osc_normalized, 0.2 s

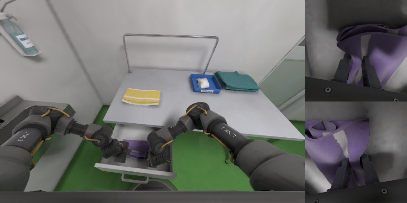R 325 18 674, 28 20 -94, -96 9 -27, 24. L 337 157 671, 16 -24 -96, 98 -10 18, 23. Base. Head 0 47. Camera 129 0 1403, 68 0 -73, 0 -100 0

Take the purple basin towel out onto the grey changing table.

[0.011, -0.006, -0.002, 0.004, -0.020, 0.001, 0.66, 0.012, -0.001, 0.000, -0.008, -0.049, 0.000, 0.64, 0.000, 0.000, 0.000, 0.000, 0.000]
